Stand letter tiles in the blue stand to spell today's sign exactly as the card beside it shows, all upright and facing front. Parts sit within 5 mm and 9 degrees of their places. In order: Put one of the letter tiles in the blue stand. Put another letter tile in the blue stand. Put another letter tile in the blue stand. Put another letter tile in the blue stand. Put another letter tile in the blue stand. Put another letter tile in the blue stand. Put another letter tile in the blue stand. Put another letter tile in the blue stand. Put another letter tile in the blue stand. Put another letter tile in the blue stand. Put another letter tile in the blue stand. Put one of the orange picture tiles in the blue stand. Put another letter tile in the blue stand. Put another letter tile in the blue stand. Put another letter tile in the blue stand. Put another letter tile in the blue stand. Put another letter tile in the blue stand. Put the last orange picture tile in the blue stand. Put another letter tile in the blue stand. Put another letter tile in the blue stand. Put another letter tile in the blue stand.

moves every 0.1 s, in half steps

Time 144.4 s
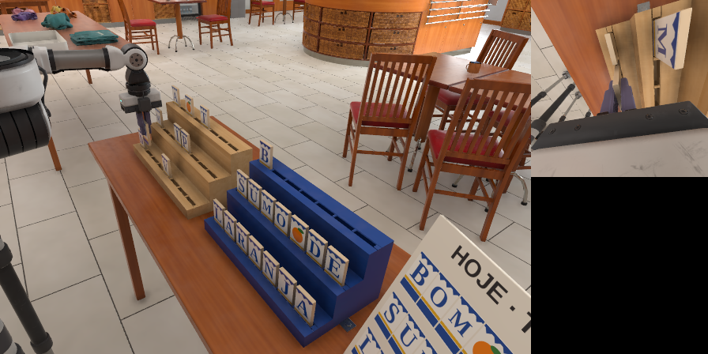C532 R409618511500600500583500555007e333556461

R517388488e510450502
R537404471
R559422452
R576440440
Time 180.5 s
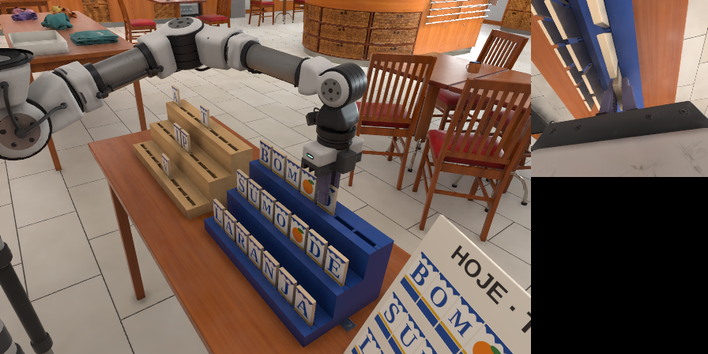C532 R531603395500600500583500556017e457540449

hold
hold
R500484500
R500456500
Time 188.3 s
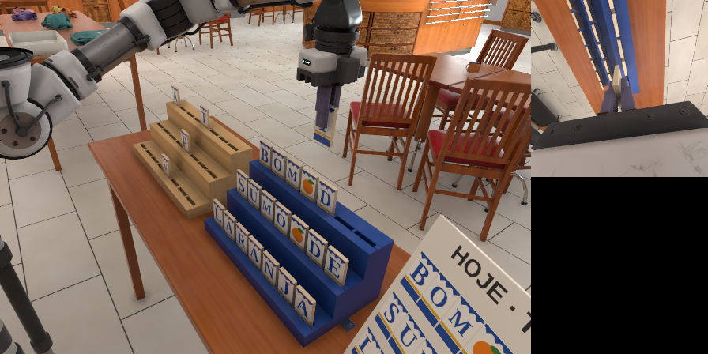C532 R528563395500600500583500555007e452523447

R571518420
R555554441501498498500
R536584464
R517604486
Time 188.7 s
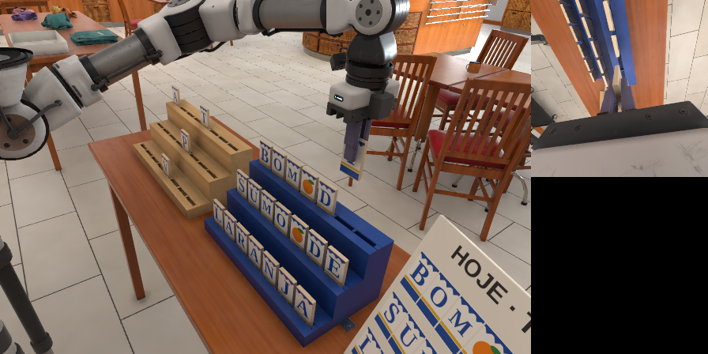C532 R538575384500600500583500556007e463528435

R506604496
R499586502
R499560502
R500530500
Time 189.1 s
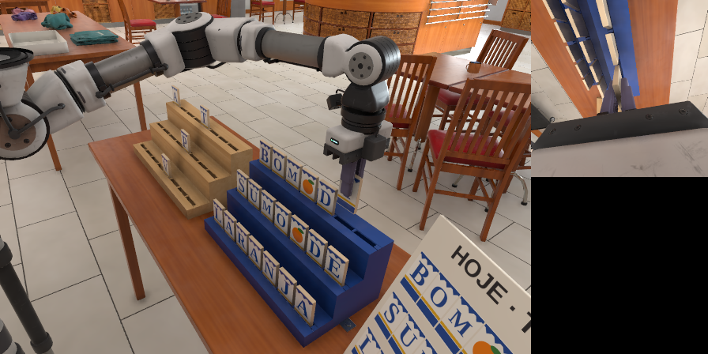C532 R538591384500600500583500556007e465536438

hold
hold
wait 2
R500526500
R500550500
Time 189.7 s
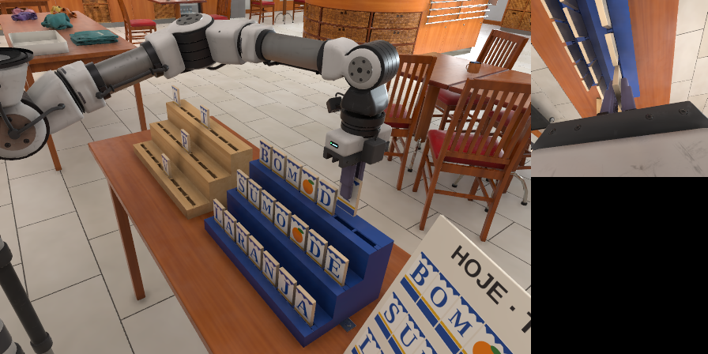C532 R538593384501600500583499556007e465537438

R499556502499502502500
R502538501
R500524500498500499500
R500516500
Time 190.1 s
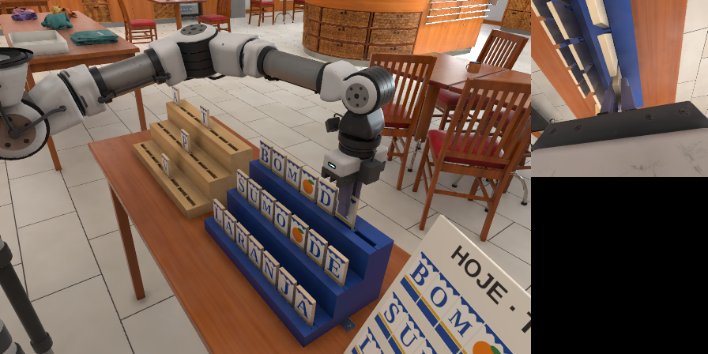C532 R538602384500600499583500555007e465541439

R500510500
R500504500
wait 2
R500500500500500500519
hold
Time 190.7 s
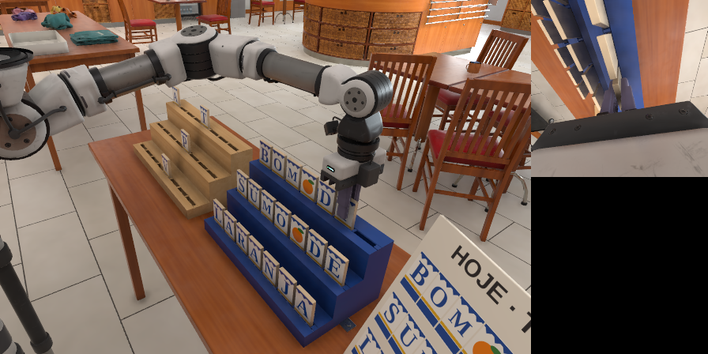C532 R538603384500600499583500555007e465542440

hold
hold
hold
hold
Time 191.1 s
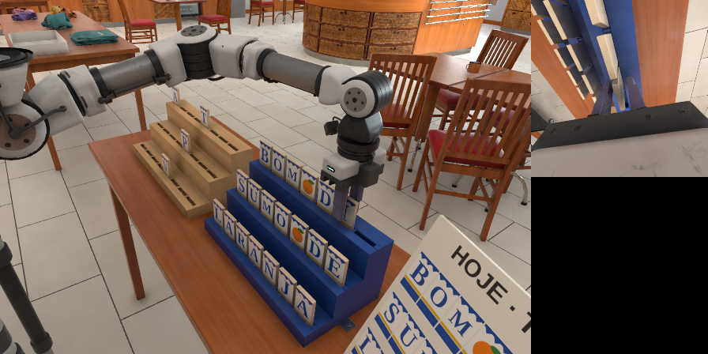C532 R538603384500600499583500555026e465542440

R500486500
R500460500
R494432508
R481414527
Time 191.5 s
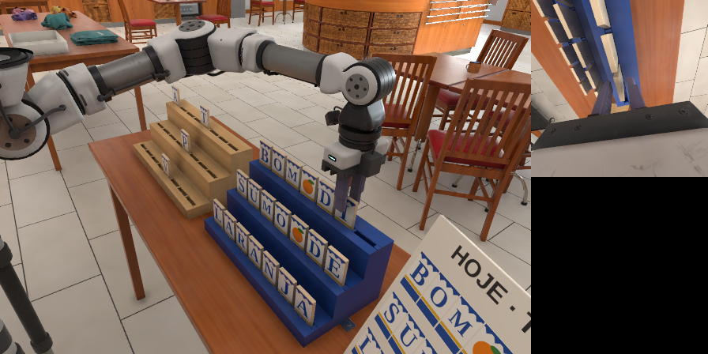C532 R538596385500600499583500555026e465538439

R464420552
R447444575
R435472591
R432488597
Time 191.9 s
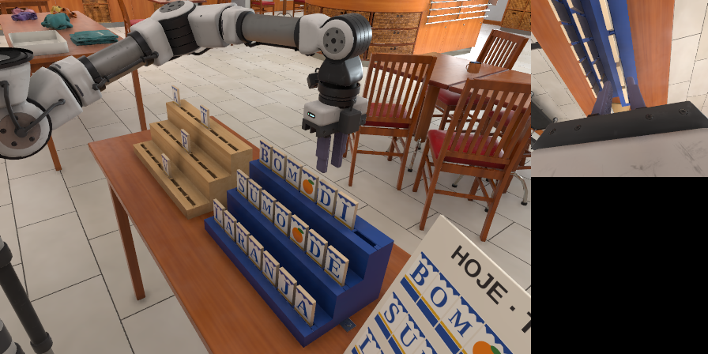C532 R528584398501600499583500555026e453532451

R431496598
R431500598
R430502598
R430502598
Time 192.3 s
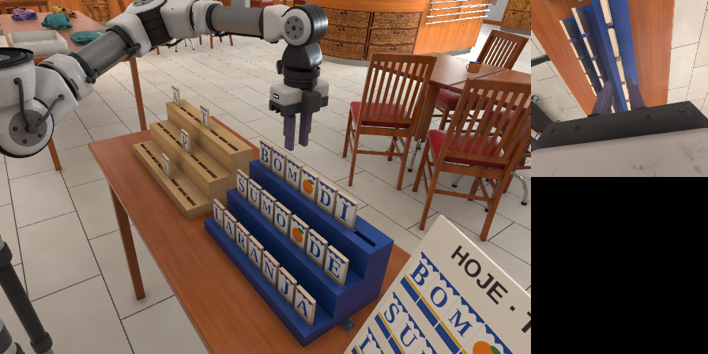C532 R514583418501600499583500555026e436531465

R430500598
R431500598
R432502597
R432502597
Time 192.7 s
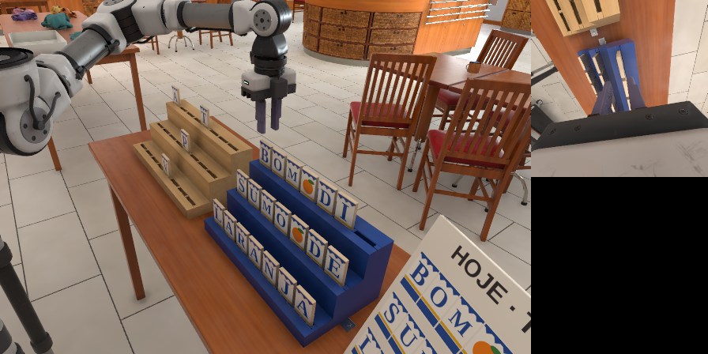C532 R500583438501600499583500555026e416533474

R430502598
R430500598
R430500598502500501500
R432500597
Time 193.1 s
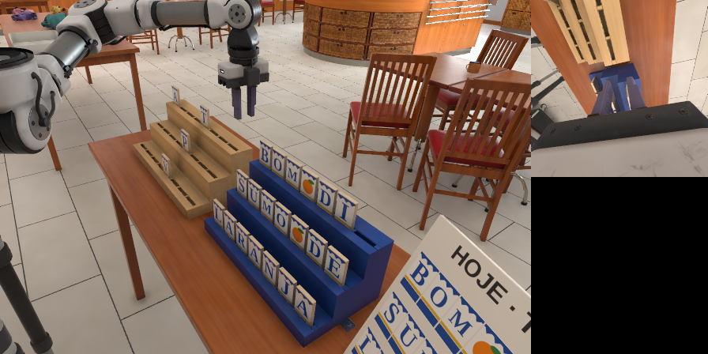C532 R486583458501600500583500555026e398535478

R432502597
R431502598
R430502598
R430500598
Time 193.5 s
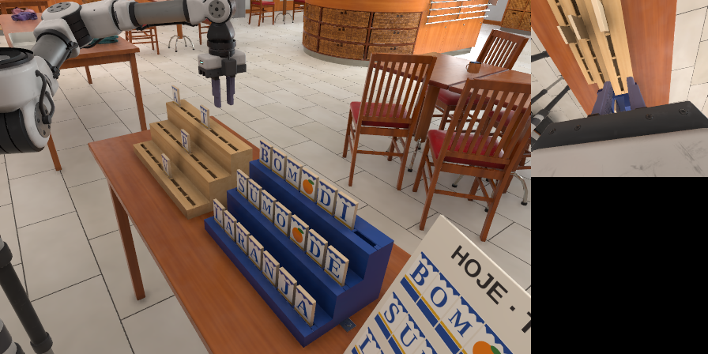C532 R472584478501600500583500555026e382538479

R430500598
R431500598
R432502597
R432502597
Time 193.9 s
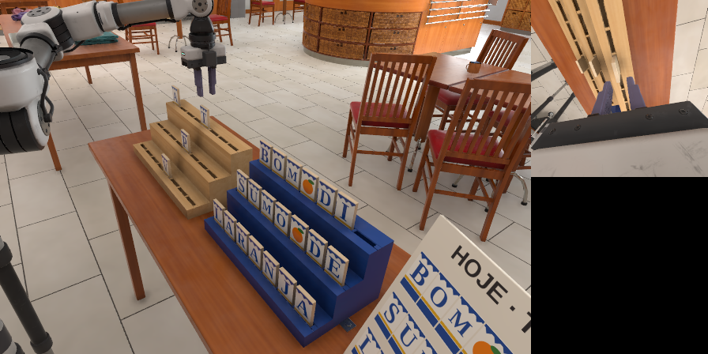C532 R458584498501600500583500555026e371540477

R430502598
R430500598
R430502598
R432504597
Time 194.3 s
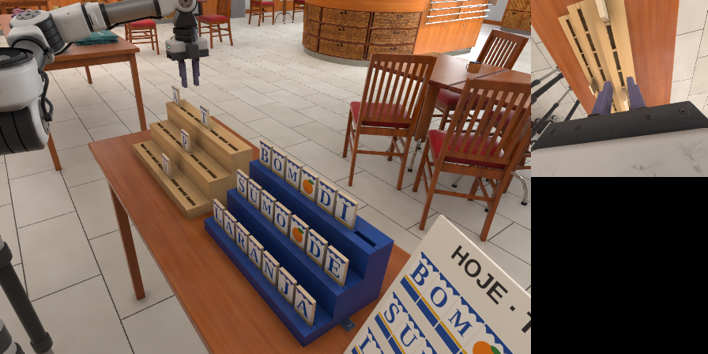C532 R444584518500600500583500555026e365542476

R433508595
R434514593
R446524576
R463532553
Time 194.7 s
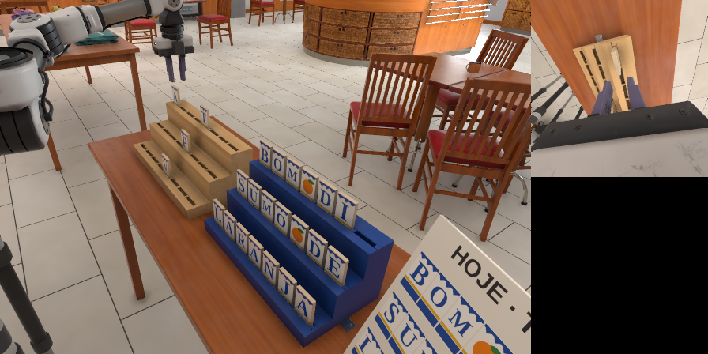C532 R431587536500600500583500555026e365544477

R481528527
R493516510
hold
hold
hold
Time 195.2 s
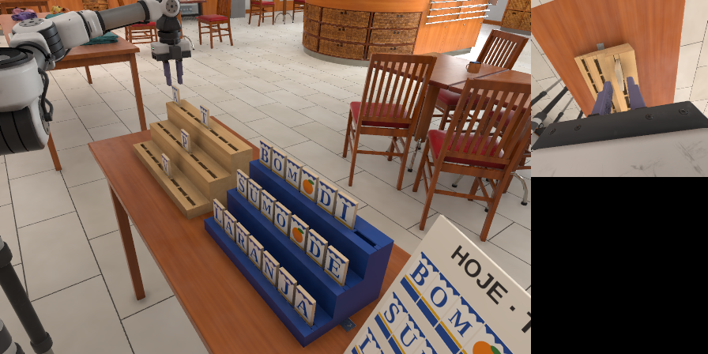C532 R429591540500600500583500555026e365546477

hold
R500524500
R501550503
R501562503
R500552500502498501474
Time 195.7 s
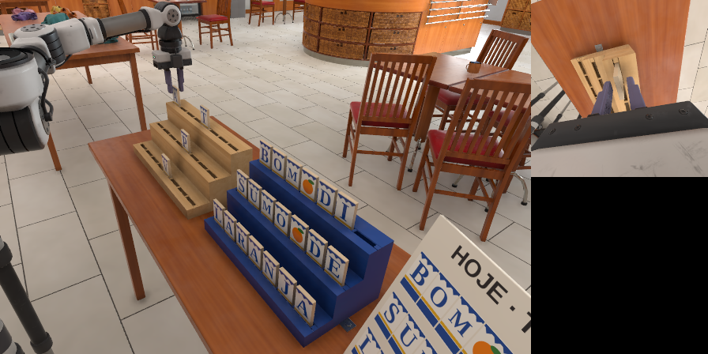C532 R429598540500600500583500555026e365550477

R498532499
R500514500500500500500
hold
hold
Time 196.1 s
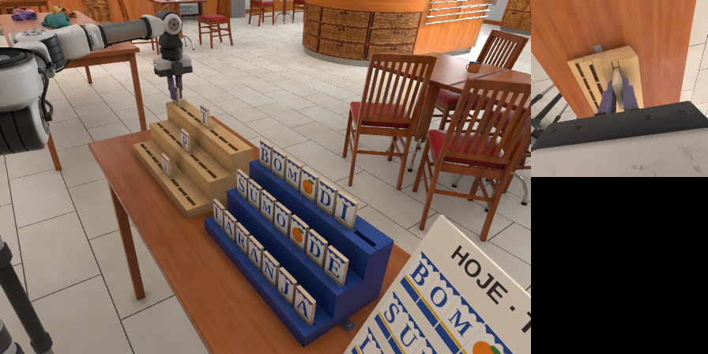C532 R429603540500600501583500556007e364552477

hold
hold
hold
R500474500
R500444500
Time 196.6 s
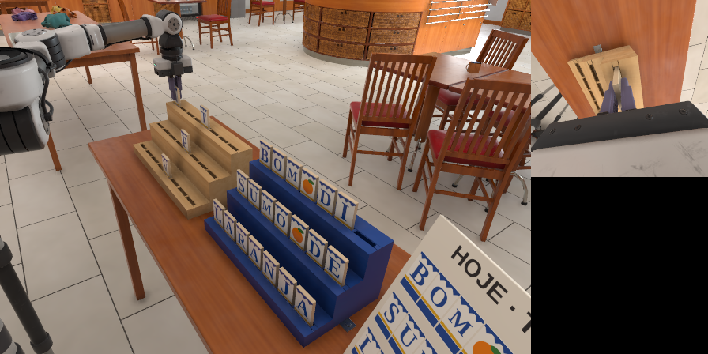C532 R429601540500600500583500556007e364551477

R501410498
R503396493
R519400471
R540416446
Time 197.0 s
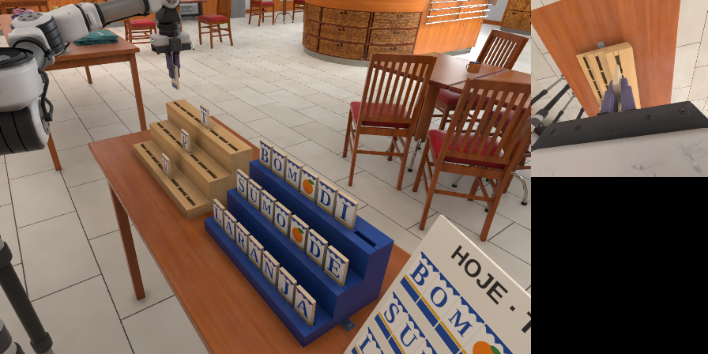C532 R430582538500600501583499556007e366542476

R557442423
R562464412
R566480407
R568488403
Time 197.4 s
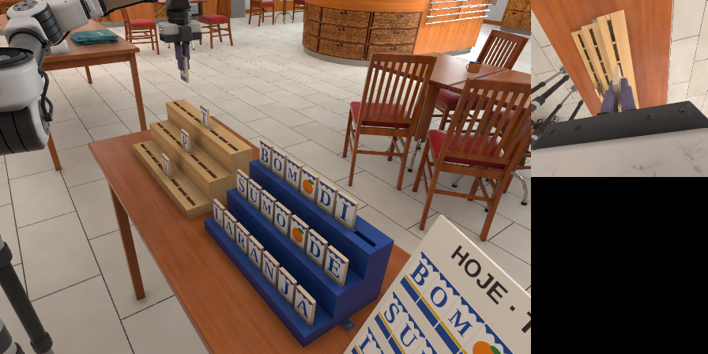C532 R442573521500600501583500556007e367536475

R570492404
R568492403
R568492403
R570490404
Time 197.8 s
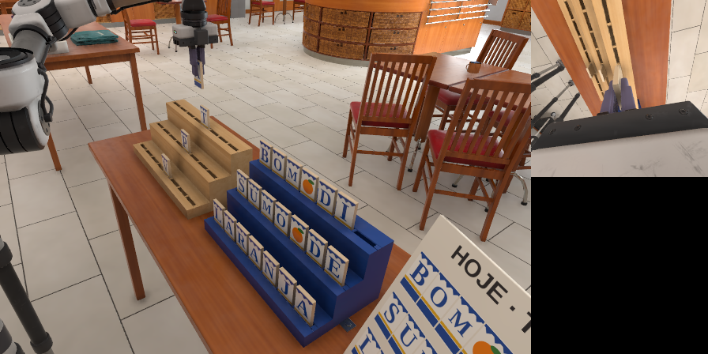C532 R456572501500600501583500556007e371533475

R570490404
R570490404
R568492403
R567492405
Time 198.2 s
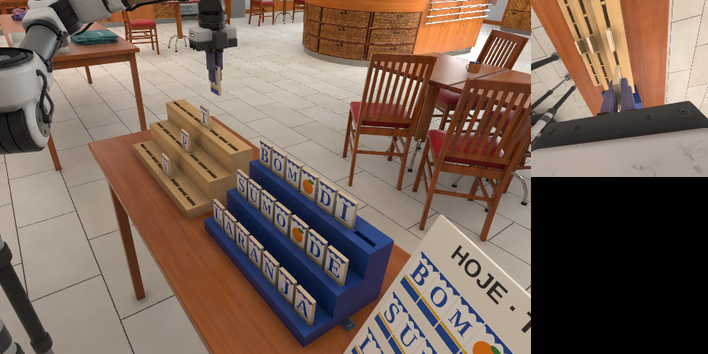C532 R470570482500600501583500556007e381530476

R567492405
R567490405
R568490403
R568490403
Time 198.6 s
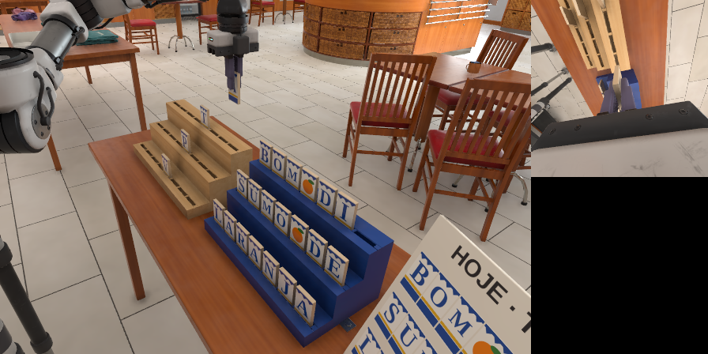C532 R483568462500600501583500556007e395526475

R570492404
R569492406
R567492405
R568490403e590502475
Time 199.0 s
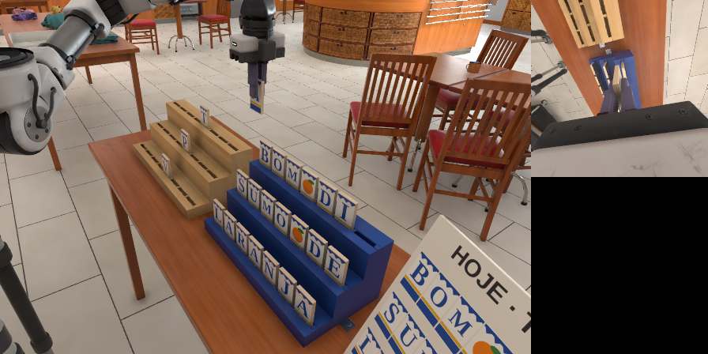C532 R497567443500600501583500556007e412522471

R568490403e596516473
R568492403e594512466
R567492405
R567490405
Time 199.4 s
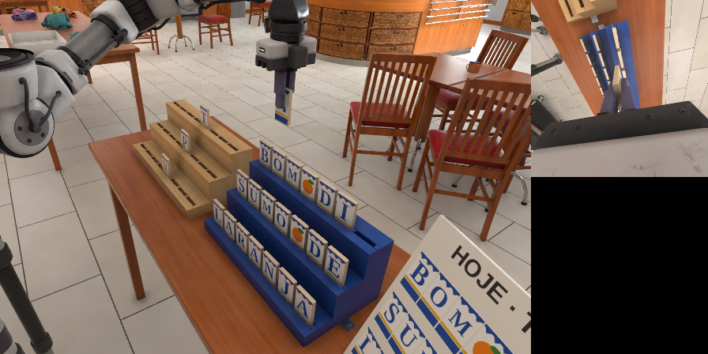C532 R511565423500600501583500556007e432524463

R567492405
R568492403
R568492403
R568490403
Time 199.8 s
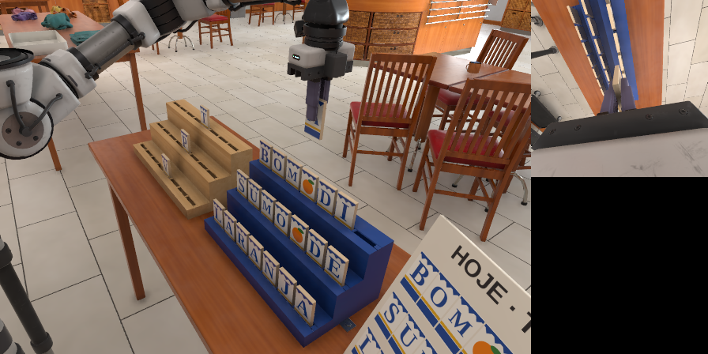C532 R524563403500600501583500556007e449522450

R567492405
R567498405
R567508405
R565524411
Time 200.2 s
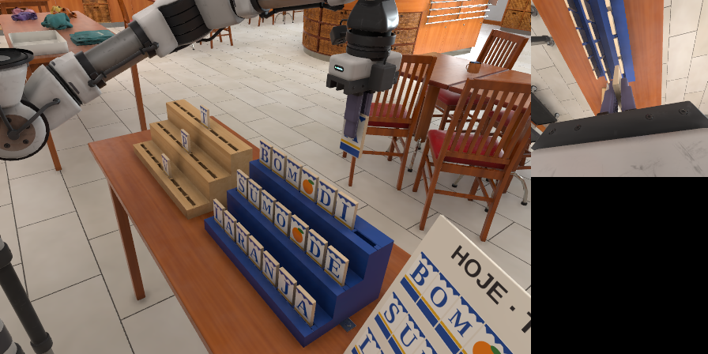C532 R538562384500600500583500556007e463524431

R550556433
R532586458
R516606483
R506608496
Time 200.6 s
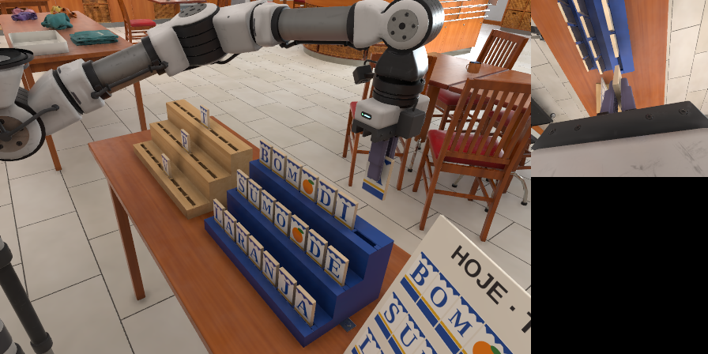C532 R545578373500600501583500556007e471531423

R500588500
R497562501
R499530502
R500512500
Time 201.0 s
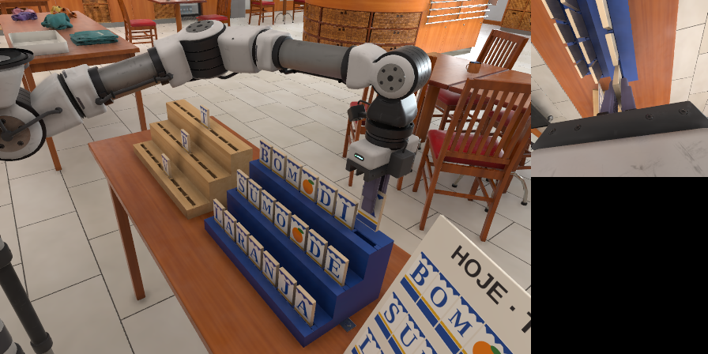C532 R545591373500600500583500556007e471538426

hold
hold
hold
R500524500
R502548501
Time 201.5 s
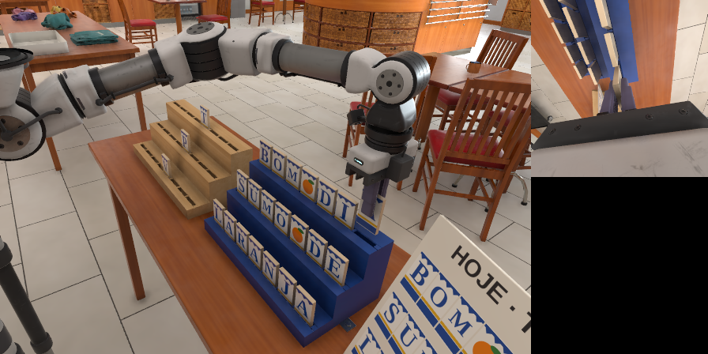C532 R545595373500600500583500556007e472538426

R502552501
R500538500
R500524500
R500518500
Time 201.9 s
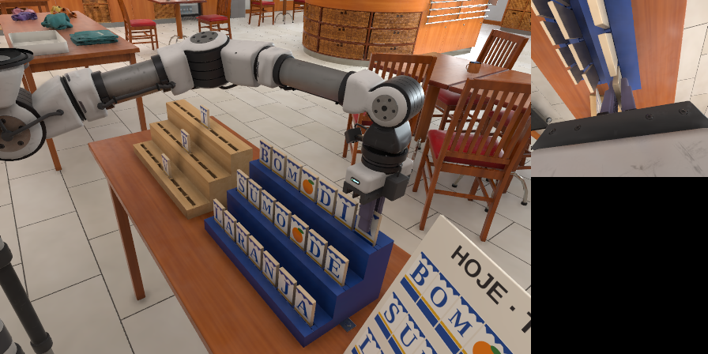C532 R545602373500600500583500556007e472542427

R500510500
hold
hold
R500500500500500500519
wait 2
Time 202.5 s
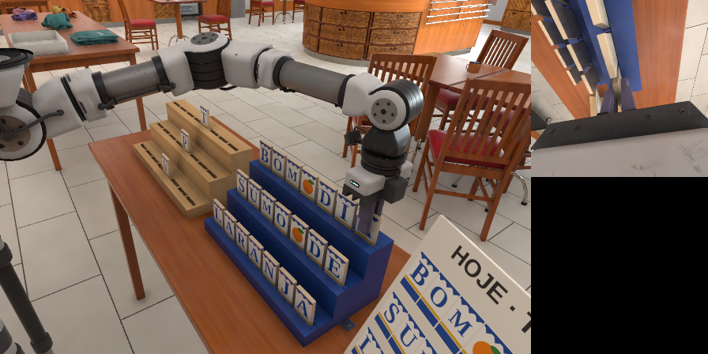C532 R545603373500600500583500556007e472543427

hold
hold
hold
R500496500
R500472500
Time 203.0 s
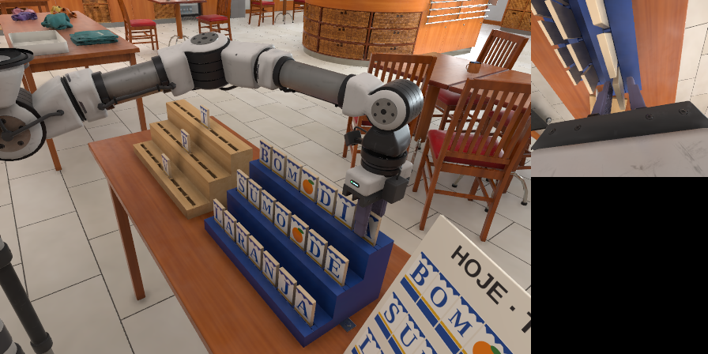C532 R545603373500600500583500556026e472543427

R500444500
R500412500
R497392501500502500540
R486386502500502500540
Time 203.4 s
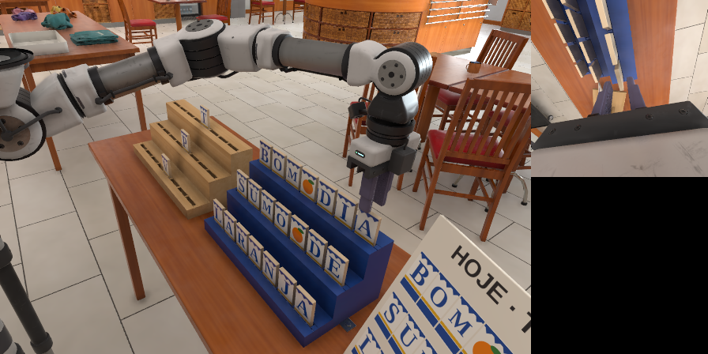C532 R545587374500600500583500555026e471536426

R474396504500500500540
R466420507500500500540
R469446506500500500530
R480474504
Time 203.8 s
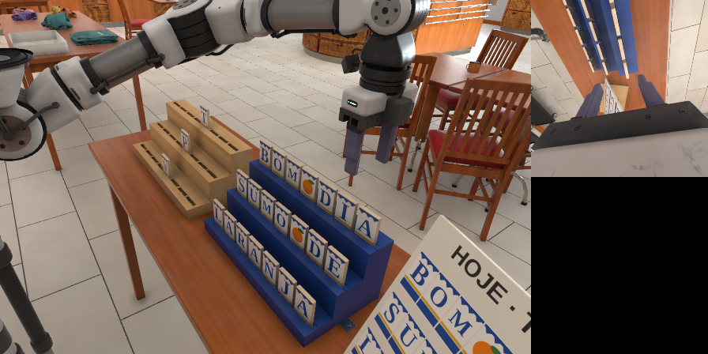C532 R539570375501600500583499555066e467527427

hold
hold
hold
hold
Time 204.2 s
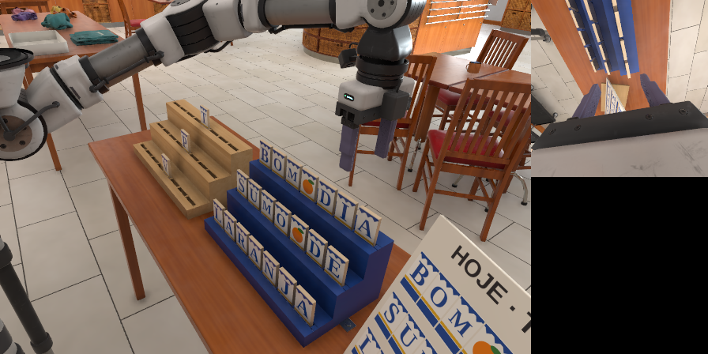C532 R539569375501600500583499555070e466526428

hold
hold
hold
hold
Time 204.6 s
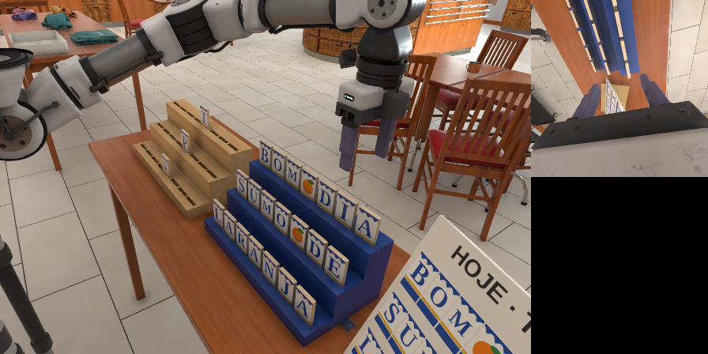C532 R539569375501600500583499555070e466526428

hold
hold
